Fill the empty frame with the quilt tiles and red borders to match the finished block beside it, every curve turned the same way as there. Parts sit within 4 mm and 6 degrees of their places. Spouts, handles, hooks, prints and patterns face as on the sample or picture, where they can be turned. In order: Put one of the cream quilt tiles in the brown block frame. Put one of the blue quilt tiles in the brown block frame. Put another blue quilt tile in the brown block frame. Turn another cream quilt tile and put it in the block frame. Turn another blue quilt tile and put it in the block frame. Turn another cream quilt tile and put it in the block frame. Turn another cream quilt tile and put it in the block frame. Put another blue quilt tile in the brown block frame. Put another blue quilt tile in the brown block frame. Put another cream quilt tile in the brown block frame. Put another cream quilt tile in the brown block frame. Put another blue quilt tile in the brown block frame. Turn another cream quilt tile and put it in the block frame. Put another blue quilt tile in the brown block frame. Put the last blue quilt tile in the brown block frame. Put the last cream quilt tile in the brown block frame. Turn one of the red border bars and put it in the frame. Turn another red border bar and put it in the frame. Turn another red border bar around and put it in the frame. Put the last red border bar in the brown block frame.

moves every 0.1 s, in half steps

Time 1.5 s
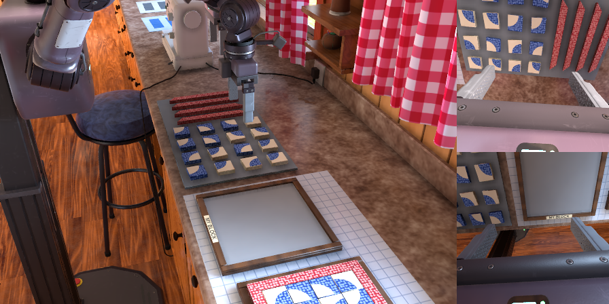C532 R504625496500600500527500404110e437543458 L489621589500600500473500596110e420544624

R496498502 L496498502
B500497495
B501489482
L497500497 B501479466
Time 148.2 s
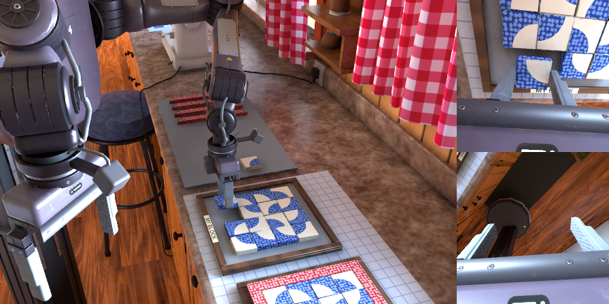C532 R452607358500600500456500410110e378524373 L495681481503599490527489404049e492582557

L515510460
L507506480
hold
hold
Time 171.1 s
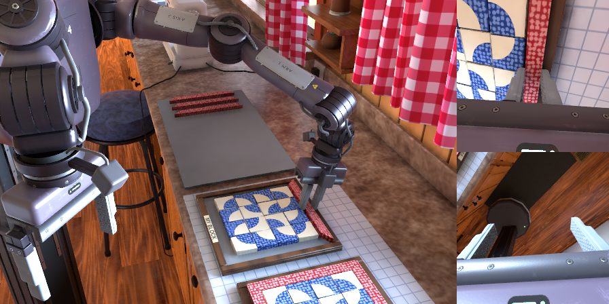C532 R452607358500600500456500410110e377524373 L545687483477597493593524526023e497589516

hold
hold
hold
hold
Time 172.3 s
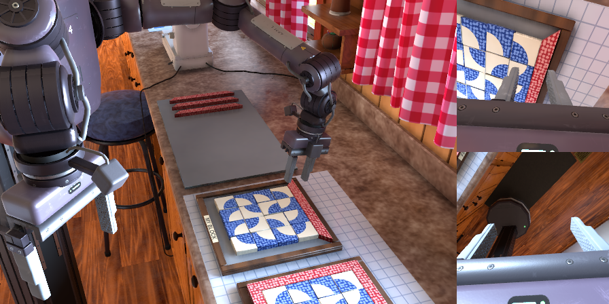C532 R452607358500600500456500410110e377524373 L537675499481598491588521543041e497579545

L452480593501472496500
L453486591503472497500
L453488591503470500500
L453486591503470497500
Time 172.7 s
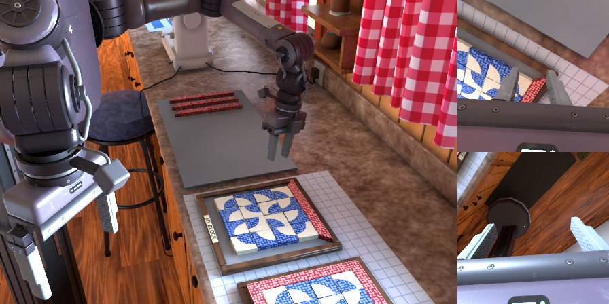C532 R452607358500600500456500410110e377524373 L527672519486598489576518562041e486578570

L453484591503472497500
L452484593503472497500
L452484593504470498500
L452486593504470498500
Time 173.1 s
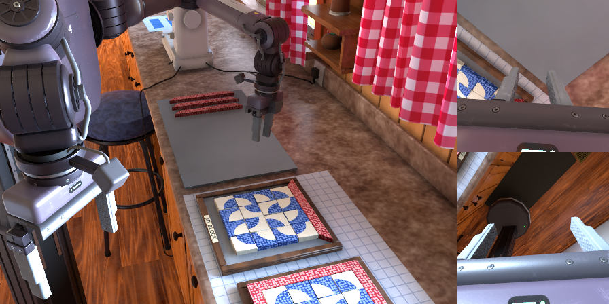C532 R452607358500600500456500410110e377524373 L517669540491599488561515578041e469578588

L455486592504470498500
L453486591504470498500
L453486591504472498500
L453486591504472498500
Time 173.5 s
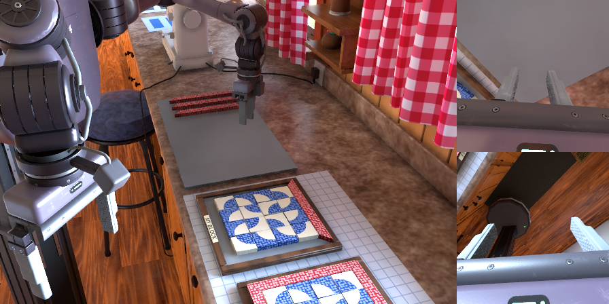C532 R452607358500600500456500410110e378524373 L507666561495599489542511590041e449578599

L452486593506470499500e422486521
L450488594506470499500e428466515
L452490593506470499500e435452509
L453492591506470499500e443444502
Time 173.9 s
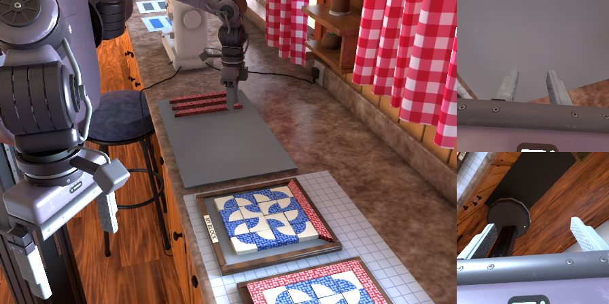C532 R452607358500600500456500410110e378524373 L497664582498600493520508598041e432572602

L455490592506472499500e449454499
L453492594504472498500e447468498
L452496593504470498500
L452498593506470499500
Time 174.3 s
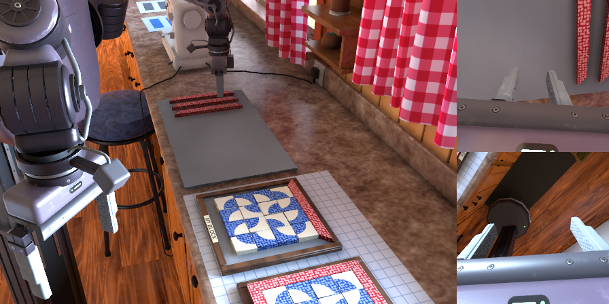C532 R452607358500600500456500410110e378524373 L487663602500600496498504600041e420564602

L452498593506470499500
L454498587504472501500
L459498578504476501500
L469498560504482501500
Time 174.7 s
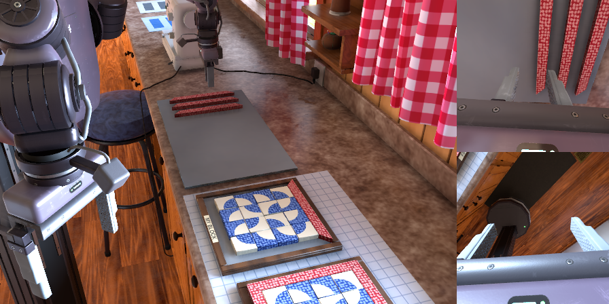C532 R452607358500600500456500410110e378524373 L479663621500600499478501598041e415561601

L476498538503488500500
L486498520502492501500
L494498508
hold
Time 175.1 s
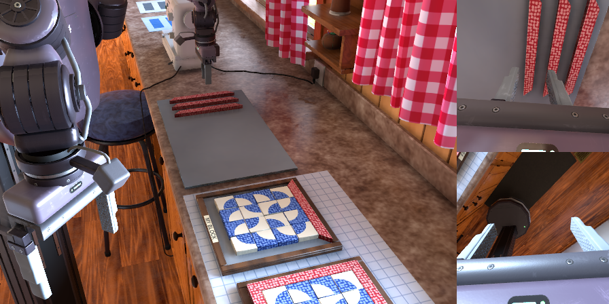C532 R452607358500600500456500410110e378524373 L476663625499600500473500596041e414561601

hold
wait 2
L498498496
L499498494
hold
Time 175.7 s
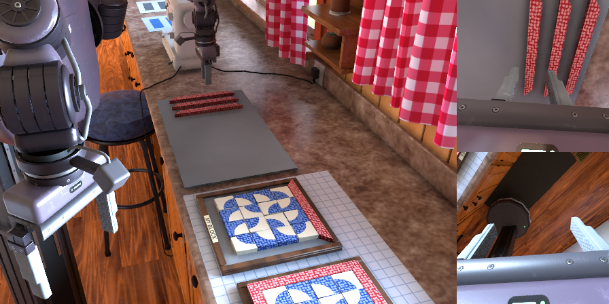C532 R452607358500600500456500410110e378524373 L477663625499600500473500596041e414561601

hold
L498502499
L498520499
L498544499e506522505
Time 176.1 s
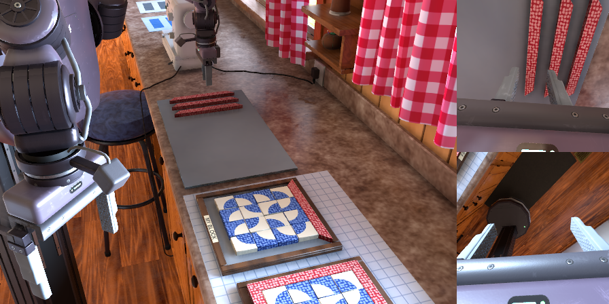C532 R452607358500600500456500410110e378524373 L477665624499600500473500596041e415562601

L498568499
L498582499
L497578500
L497564497501500498500
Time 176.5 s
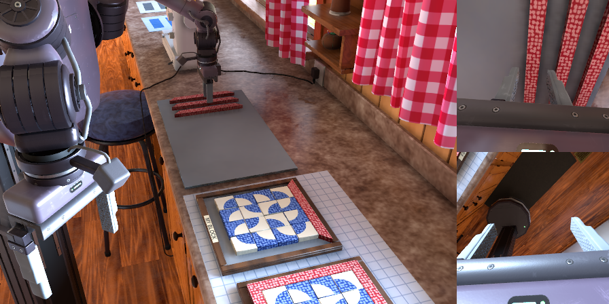C532 R452607358500600500456500410110e378524373 L477681625499600500473500596041e421568602

L497544497
L496526499
L496510499
hold
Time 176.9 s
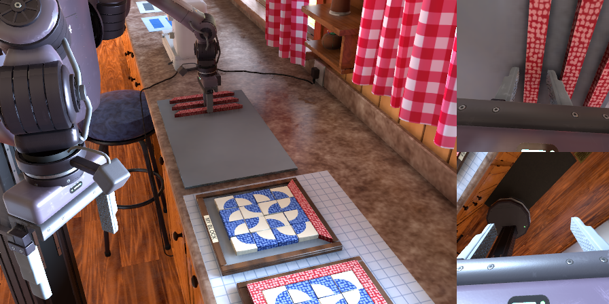C532 R452607358500600500456500410110e378524373 L477689624500600500473500596041e423571603

hold
hold
L498498499500500500477
hold
hold
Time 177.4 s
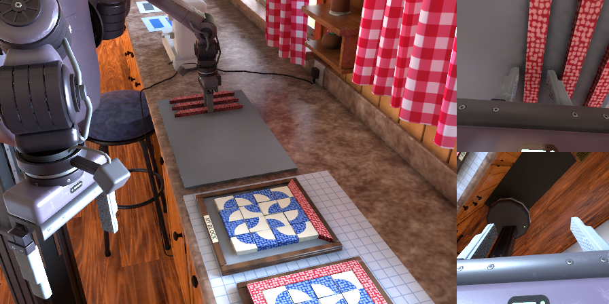C532 R452607358500600500456500410110e378524373 L477689624500600500473500596041e424571603

hold
hold
hold
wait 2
L496494499500500500494
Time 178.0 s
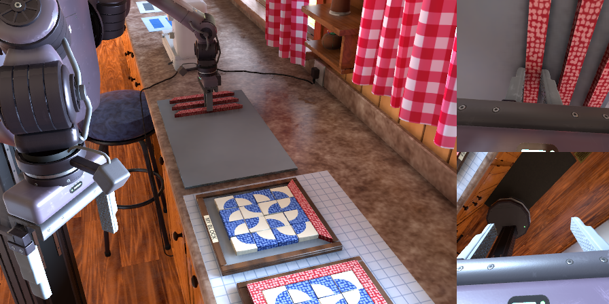C532 R452607358500600500456500410110e378524373 L477688624500600500473500596023e424571603

L497484497
L497472487500504500500
L499462470501508498500
L501460449501514498500
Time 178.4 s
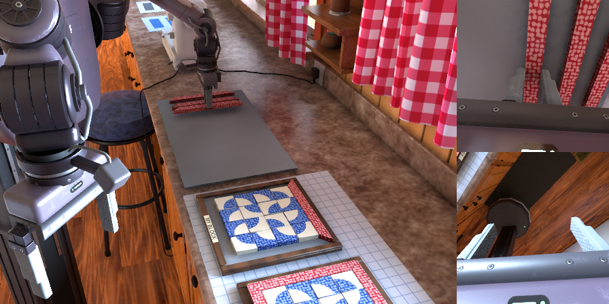C532 R452607358500600500456500410110e378524373 L477683621500600501476499597023e420568602

L503466424502522501500e481490497
L504480407503528503500
L508492397503530500500
L507498394503530500500
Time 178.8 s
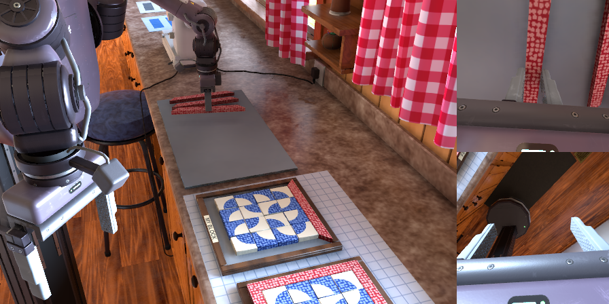C532 R452607358500600500456500410110e378524373 L478679602500600503496497600023e418566602

L506498393503530500500
L506498393503530500500e532510503
L504498394503530500500e539516504
L504498394503530500500e550516502
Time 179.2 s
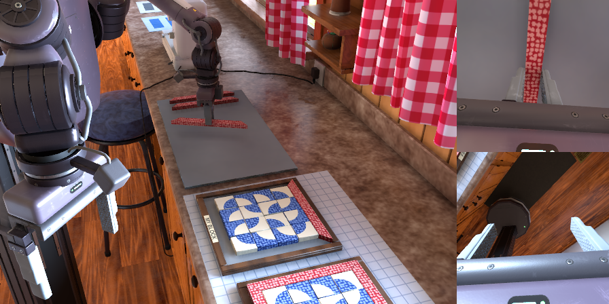C532 R452607358500600500456500410110e378524373 L480679579501600505519494598023e424568602

L506500393503530500500e569520498
L506500393503532500500e575528495
L507498394501532498500
L507498394503530497500
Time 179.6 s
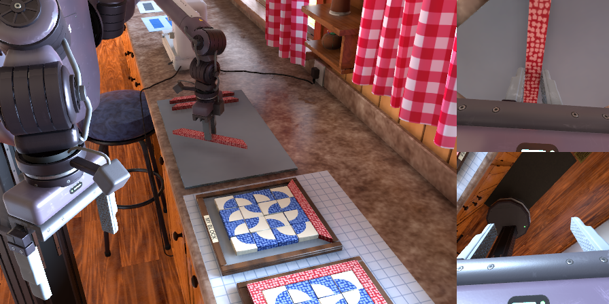C532 R452607358500600500456500410110e378524373 L482679555503600507542492591023e440573601

L506500393503530497500
L506498393503530497500
L504498394503530500500
L507498394503530500500
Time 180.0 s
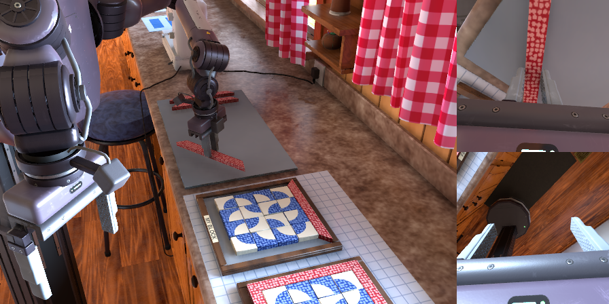C532 R452607358500600500456500410110e378524373 L483679531506599508561490578023e463580591

L509500393503530497500
L507498391503532497500e600524401
L506498393503530497500e593506388
L506498393501530496500e583484379
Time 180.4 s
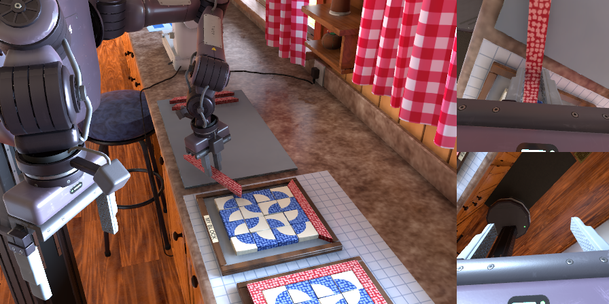C532 R452607358500600500456500410110e378524373 L486679508510599509577487562023e485585570

L504498392500532497500e569468373
L506498393501532498500e556460370
L507500394503530497500e539470369
L507502401501528496500e524484387
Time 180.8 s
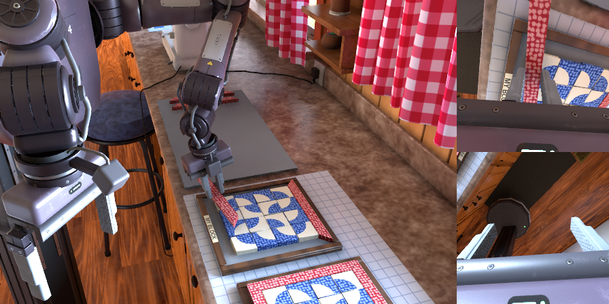C532 R452607358500600500456500410110e377524373 L488679484514599507589484542023e497578542

L503506412500526497500
L502506432498520499500
L502506457498514499500
L501508480498508499500
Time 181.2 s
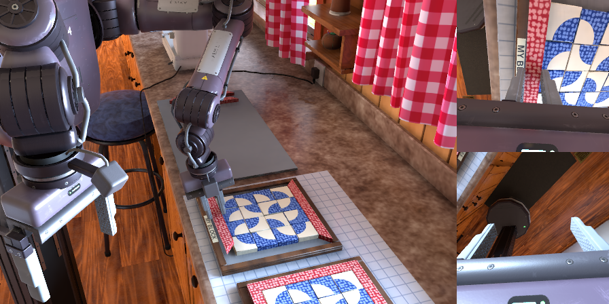C532 R452607358500600500456500410110e377524373 L489680468517598505595482527023e499579526

L499508494
L499508502
hold
L499502502
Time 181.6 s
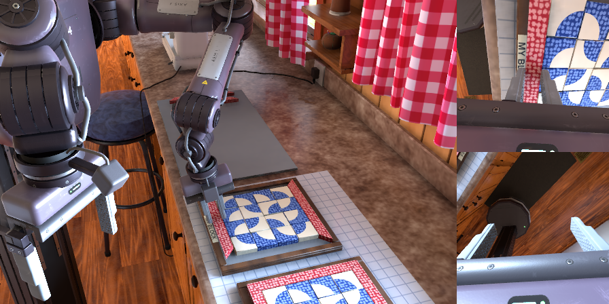C532 R452607358500600500456500410110e377524373 L489682467517598505595482526023e499580525

hold
hold
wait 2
L499498504
L499498507
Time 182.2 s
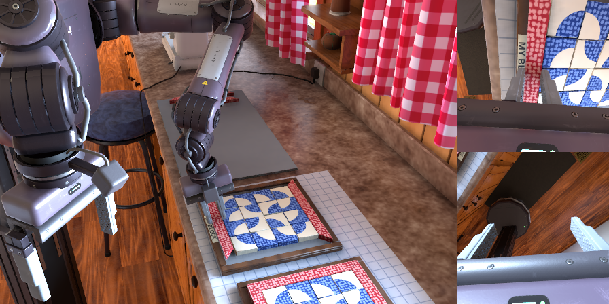C532 R452607358500600500456500410110e377524373 L489682467517598505595482526023e499580525

hold
hold
hold
L500510503
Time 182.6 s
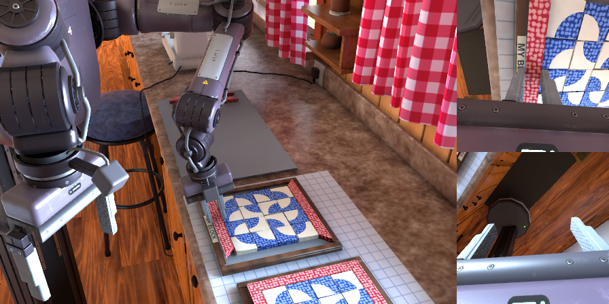C532 R452607358500600500456500410110e377524373 L489683467517598504595482526023e499580526

L502518501
L503514503502500501500
L503506503
L500506503
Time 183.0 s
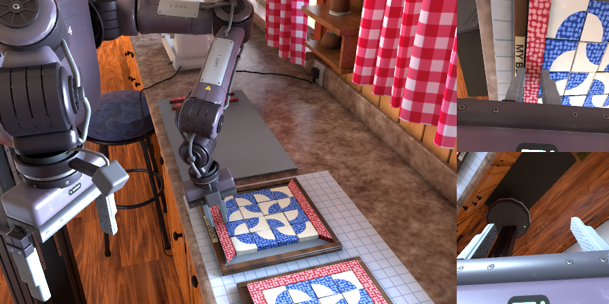C532 R452607358500600500456500410110e377524373 L490686467516598505595483526023e499582525

L497508503
L499506502
L499504502
hold
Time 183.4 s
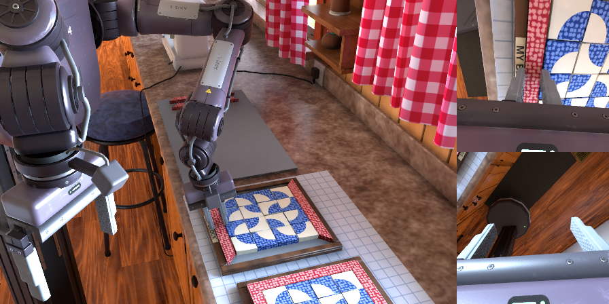C532 R452607358500600500456500410110e377524373 L490687467517598505595483526023e499583525

hold
L499500502500500500518
hold
hold
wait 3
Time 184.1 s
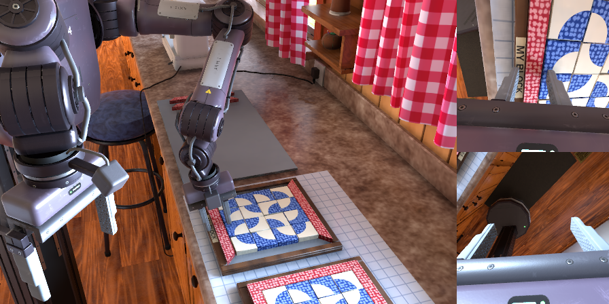C532 R452607358500600500456500410110e377524373 L490687467517598505595483526041e499583525

L499496504
L498486509500498500500
L496474517498496499500
L495460537500490500500e503472534
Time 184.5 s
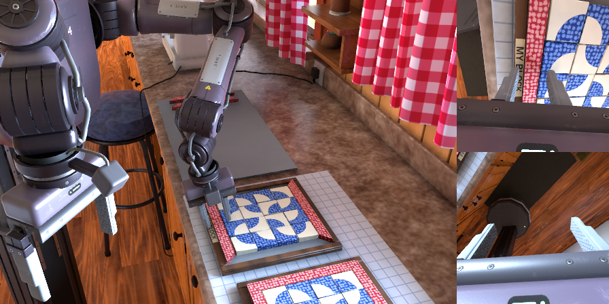C532 R452607358500600500456500410110e377524373 L489684469517598505595483528041e499581527

L494452560499484502500
L491454583499480502500e494462576
L489464600500476503500e484456591
L489476608499472504500e476472597
